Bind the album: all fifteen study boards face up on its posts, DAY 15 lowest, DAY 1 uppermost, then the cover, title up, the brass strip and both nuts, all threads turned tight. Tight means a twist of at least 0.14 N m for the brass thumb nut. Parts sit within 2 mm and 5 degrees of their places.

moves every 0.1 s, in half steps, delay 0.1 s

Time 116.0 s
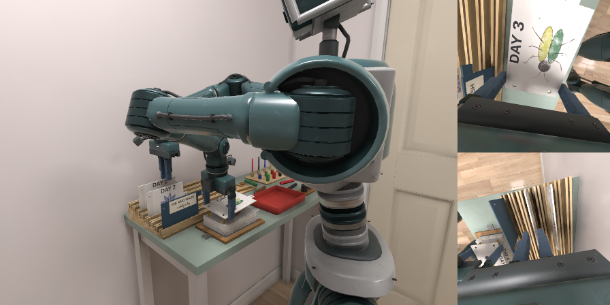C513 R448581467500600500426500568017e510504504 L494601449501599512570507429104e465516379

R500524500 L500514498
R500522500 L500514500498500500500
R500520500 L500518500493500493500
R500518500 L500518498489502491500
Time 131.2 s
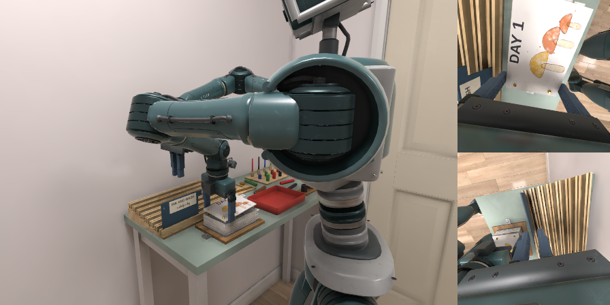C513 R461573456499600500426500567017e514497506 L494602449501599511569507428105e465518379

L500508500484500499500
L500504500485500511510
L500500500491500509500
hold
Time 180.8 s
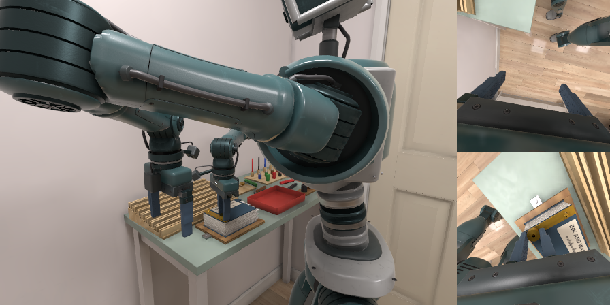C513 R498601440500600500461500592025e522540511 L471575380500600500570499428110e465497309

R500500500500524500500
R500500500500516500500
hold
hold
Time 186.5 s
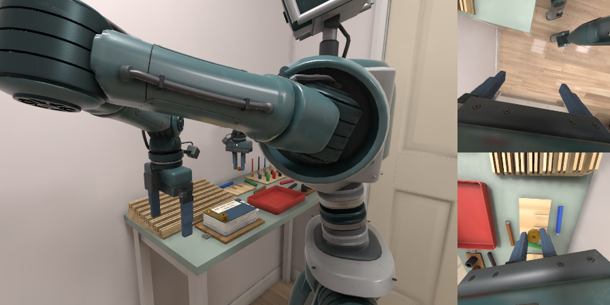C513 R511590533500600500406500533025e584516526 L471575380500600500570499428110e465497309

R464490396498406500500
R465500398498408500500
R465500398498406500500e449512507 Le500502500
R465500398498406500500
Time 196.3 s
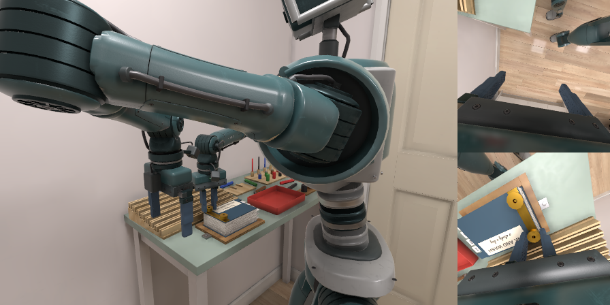C513 R486601452500600500406500466025e528541514 L471575380501600500570499428110e465497309

R502500502500614502500
R502500502500614502500
R502500502502616500500
R502500502502618500500
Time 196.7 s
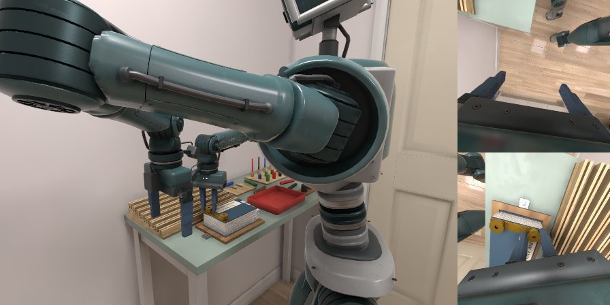C513 R485601452500600499413500549025e530545514 L471575380501600500570499428110e465497309

R502500500502616502500
R502500500502616502500e506516497
R502500500502616502500
R502500502502616500500
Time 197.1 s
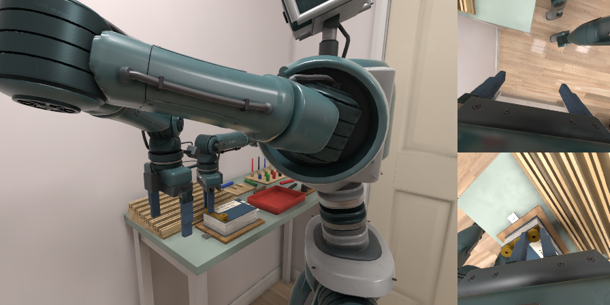C513 R485601452500600500483501599025e531549512 L471575380501600500570499428110e465497309

R502500502502616500500
R502500500502616502500
R502500500502616502500
R502500500500614500500
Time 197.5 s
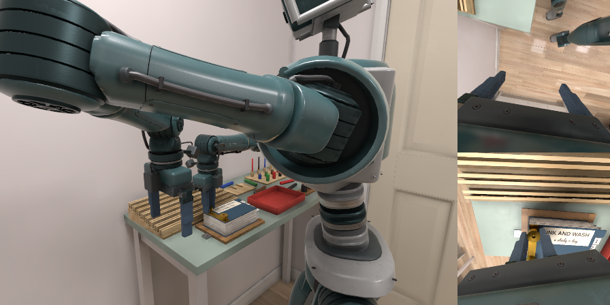C513 R485601452500600500565500576025e533555510 L471575380501600500570499428110e465497309

R502500500500614500500
R502500500502614502500
R502500500502608502500
R502500500500568500500
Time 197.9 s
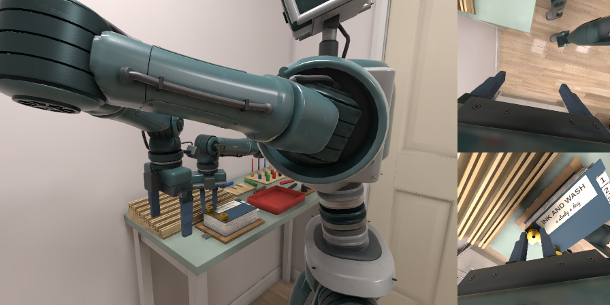C513 R485601452500600500600500501025e535561507 L471575380501600500570499428110e465497309

R502500502500524500500
hold
hold
R500500500500500500500
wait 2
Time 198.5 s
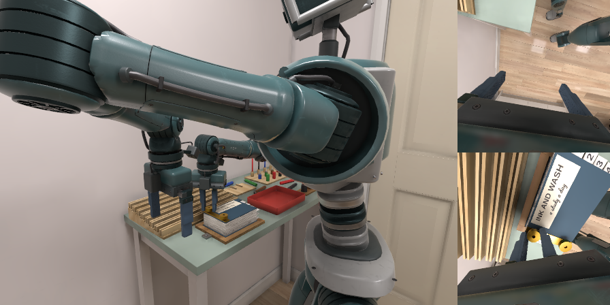C513 R485601452500600500598500480025e535562506 L471575380500600500570499428110e465497309

hold
R500500500500500500500
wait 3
R502500500500450500511
R502498500500402498500
R502498500500386498500
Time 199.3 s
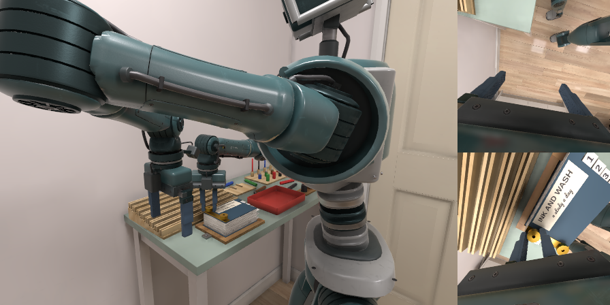C513 R485601452500600500599500516025e534559508 L471575380500600500570499428110e465497309

R502500502500384498500
R502500502500384498500
R500498500498386498500
R498498498498384498500
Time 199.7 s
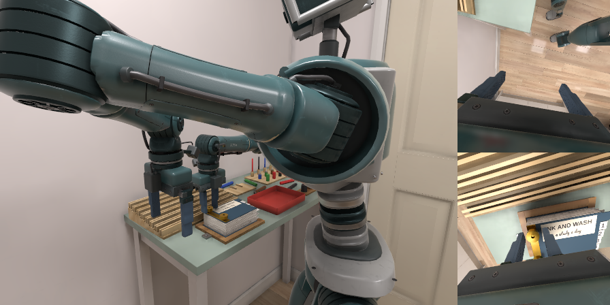C513 R486601452500600500551500586036e533553511 L471575380500600500570499428110e465497309

R500500500500384498500
R500500500500384498500
R500500500500384498500
R500500500498384498500
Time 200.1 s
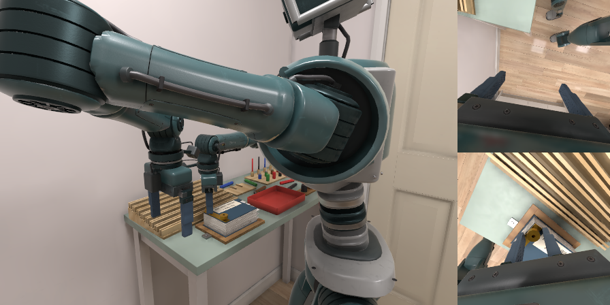C513 R486601452500600500466500594036e530548513 L471575380500600500570499428110e465497309

R500500500498386498500
R500500500500386498500
R500500500500386498500
R500500500498386498500
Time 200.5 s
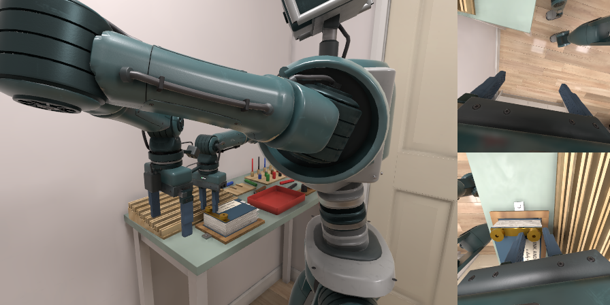C513 R486601452501600500406500535036e529544514 L471575380500600500570499428110e465497309

R500500500498384498500
R500500500498384498500
R500500500500384498500
R498500500500384500500
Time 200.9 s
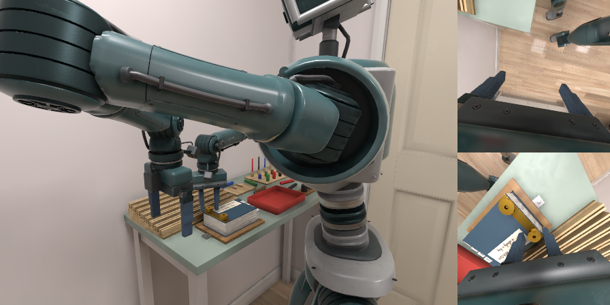C513 R486601452501600500414501450036e527540515 L471575380500600500570499428110e465497309

R500498500498386498500
R500498500498384498500
R500500500500386498500e492476503
R500500500500386498500
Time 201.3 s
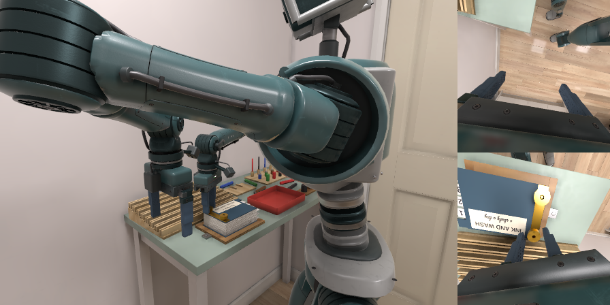C513 R486601452500600500472500404036e527537515 L471575380500600500570499428110e465497309

R500500500500384498500
R500500500500384498500
R500500500498400500483
R498500500500482500500
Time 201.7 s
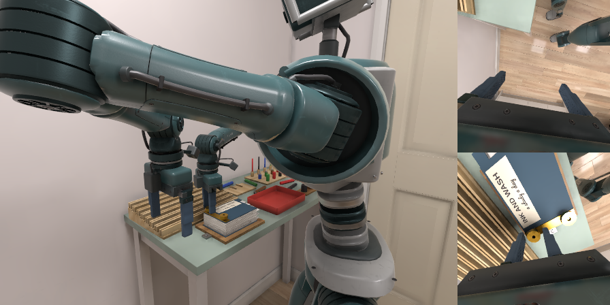C513 R486601452500600500561500421036e525532515 L471575380500600500570499428110e465497309

R500500500500570500500
R500500500500608502500
R500500500500616502500
R500500500500616502500
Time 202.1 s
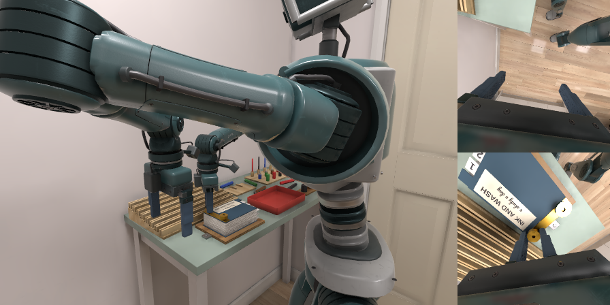C513 R486601452500600500510500401025e526534515 L471575380500600500570499428110e465497309

R500500500500616502492
R500500500500616500500
R500500500500616500500e504512498
R500500502502616502500
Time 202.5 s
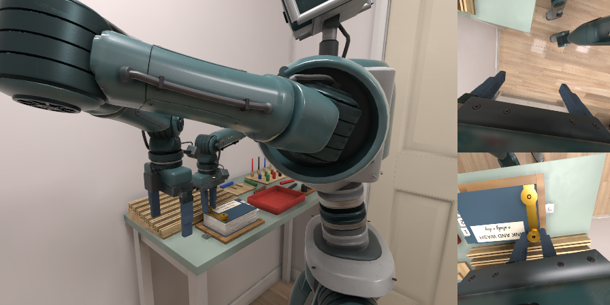C513 R486601452501600500422500437025e527539515 L471575380500600500570499428110e465497309

R500500502502614502500
R502500502502614502500
R502500502500616502500
R502500502500616502500
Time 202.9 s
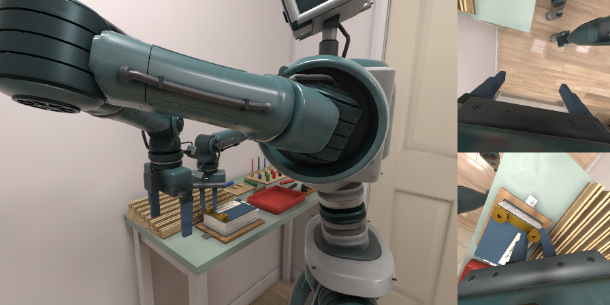C513 R486601452500600500400500508025e528542514 L471575380500600500570499428110e465497309

R502500502502616502500
R502500502502614500500
R502500502502616500500
R502500502502616502500
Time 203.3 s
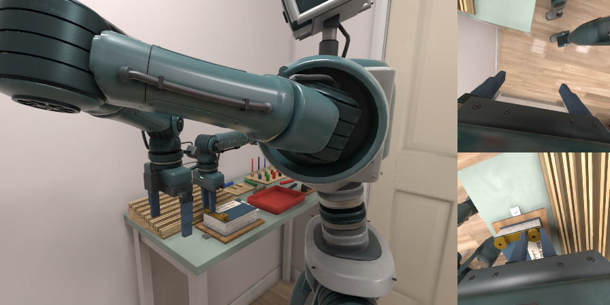C513 R485601452501600499452501588025e531548513 L471575380501600500570499428110e465497309

R502500500502616502500
R502500500502616500500e505516494
R502500500502614500500
R502500500502616500500
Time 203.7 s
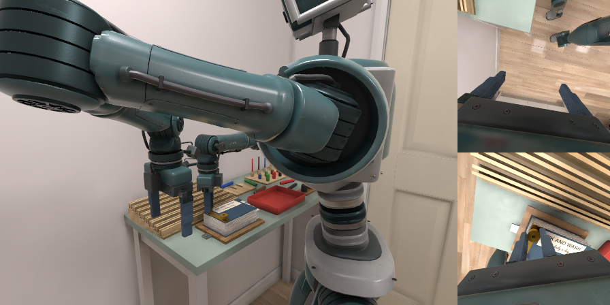C513 R485601452500600499536500593025e532552511 L471575380501600500570499428110e465497309

R502500500502616500500
R502500500502614500500
R502500500502614502500
R502500500502616502500
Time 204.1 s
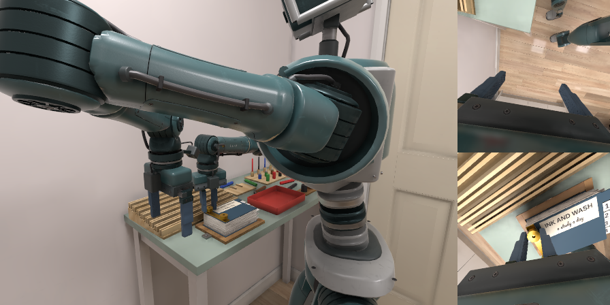C513 R485601452500600500595500532025e534558509 L471575380501600500570499428110e465497309

R502500500500600502511
R502500500500518500500
R502500500500430498500
R500498500500392498500
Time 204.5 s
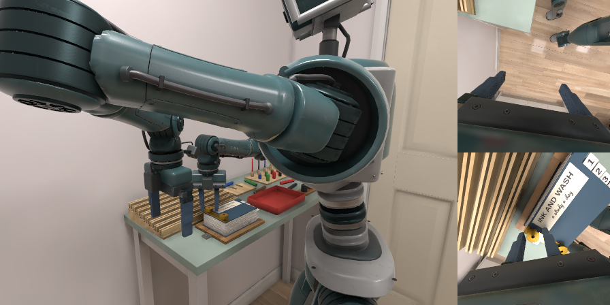C513 R486601452500600500600500506036e535560507 L471575380500600500570499428110e465497309

R500500500498386498500
R500500500498384498500
R500500500498384498500
R498500500498384500500
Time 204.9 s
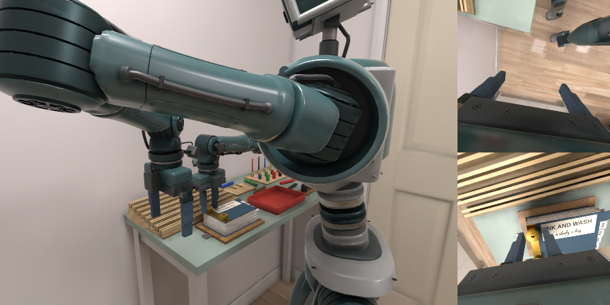C513 R486601452501600500560500580036e533555510 L471575380500600500570499428110e465497309

R498500500500384498500
R500498500500384498500
R500500500498384498500
R500500500498386498500
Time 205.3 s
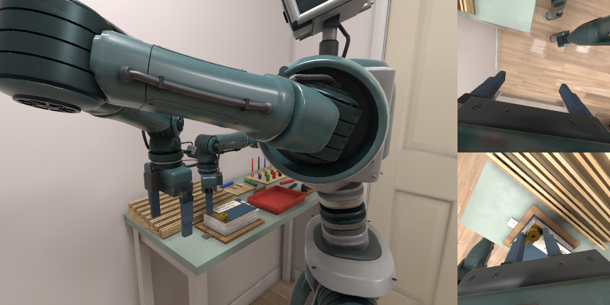C513 R486601452501600500477500597036e531549512 L471575380500600500570499428110e465497309

R500500500500384500500
R500500500498386500500
R500500500498386498500
R500500500500384498500
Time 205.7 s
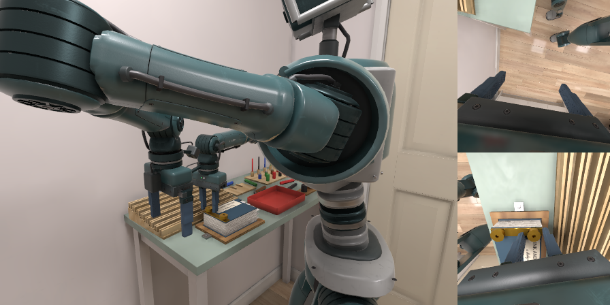C513 R486601452500600500411500545036e530545514 L471575380500600500570499428110e465497309

R500500500500384498500
R500500500500384498500
R500498500500384498500
R500498500498384498500
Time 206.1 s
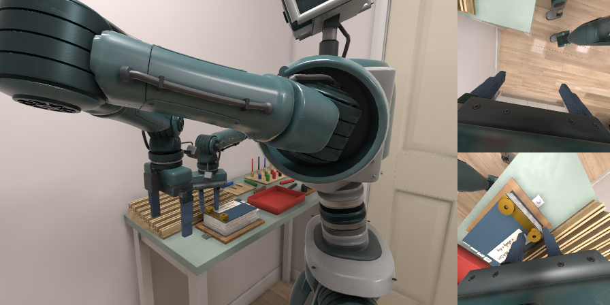C513 R486601452500600500413500450036e528540515 L471575380500600500570499428110e465497309

R500500500498384498500e492476503
R500500500500386498500
R498500500500384500500
R500500500500384498500
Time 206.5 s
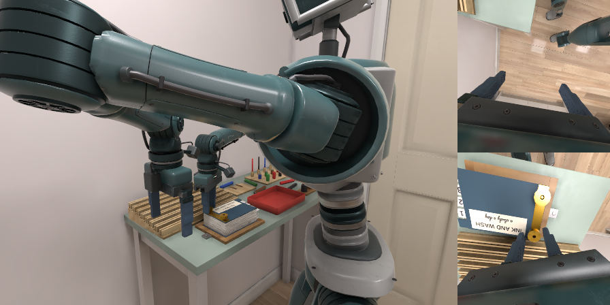C513 R486601452500600500472500404036e526536515 L471575380500600500570499428110e465497309

R502500500500384498500
R498500500498386498500
R500500500500394498500
R500500500500434500500
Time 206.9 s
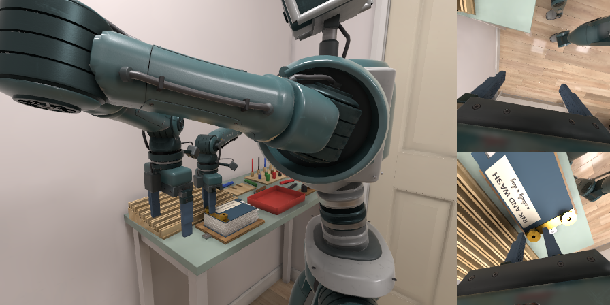C513 R486601452500600500563500422036e525532515 L471575380500600500570499428110e465497309

R500500500500476500500
hold
hold
R500500500500550500484
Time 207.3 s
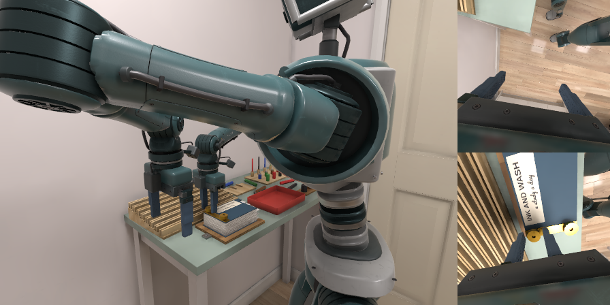C513 R486601452500600500571500429036e525532515 L471575380500600500570499428110e465497309

R500500500500598502500
R500500500500614502500
R500500500500614502500
R500500500500616500500e504514498
